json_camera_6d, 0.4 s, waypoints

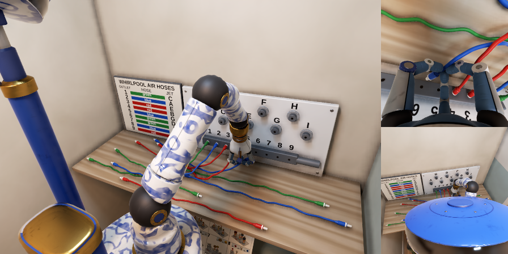R 224 158 1111, 17 76 63, -75 -32 58, 5, tips 0 -12 132, 7 8 131, -8 5 133. Base. Camera 1655, -7 -86 -50
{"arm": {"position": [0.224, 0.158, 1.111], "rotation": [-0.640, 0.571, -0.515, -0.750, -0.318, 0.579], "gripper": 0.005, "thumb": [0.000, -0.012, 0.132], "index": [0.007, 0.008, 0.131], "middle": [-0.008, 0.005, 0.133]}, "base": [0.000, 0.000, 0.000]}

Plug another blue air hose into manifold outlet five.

{"arm": {"position": [0.216, 0.152, 1.121], "rotation": [-0.394, 0.654, -0.646, -0.908, -0.169, 0.383], "gripper": 0.000, "thumb": [0.000, -0.005, 0.128], "index": [0.001, 0.001, 0.126], "middle": [0.001, 0.000, 0.126]}, "base": [0.000, 0.000, 0.000]}
